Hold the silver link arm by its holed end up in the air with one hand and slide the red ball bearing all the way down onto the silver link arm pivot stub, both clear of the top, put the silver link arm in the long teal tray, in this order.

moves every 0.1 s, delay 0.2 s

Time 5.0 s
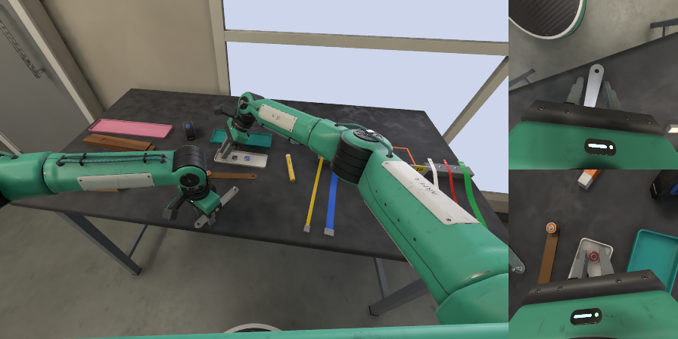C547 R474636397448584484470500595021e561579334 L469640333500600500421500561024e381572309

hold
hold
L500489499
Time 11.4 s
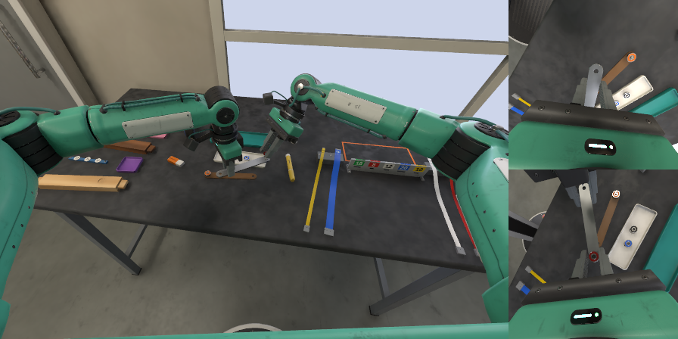C547 R512614374451583475454500589021e609569326 L485619360500600500454500589024e400561322

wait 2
R500497499499500502500
R500495499498500504500
R501496499
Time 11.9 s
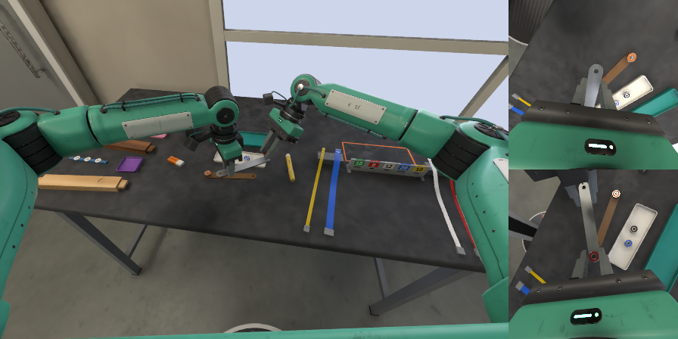C547 R512614374451583474454500589021e609569326 L485619360500600500454500589024e400561322

hold
R500498499
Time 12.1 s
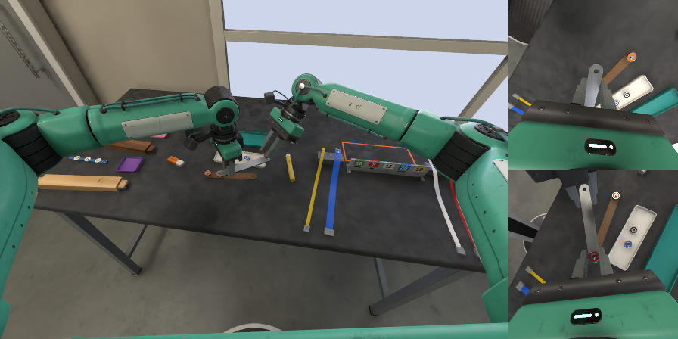C547 R513613374448581473454500589021e610570326 L485619360501600500455500589024e400561322

hold
hold
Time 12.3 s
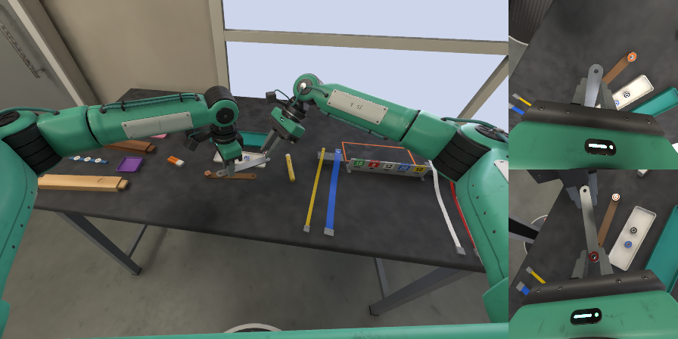C547 R513613374448581473454500589021e610570326 L485619360501600500455500589024e400561322

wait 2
R500500499
R500501498
R500501498500500499500
R500501498
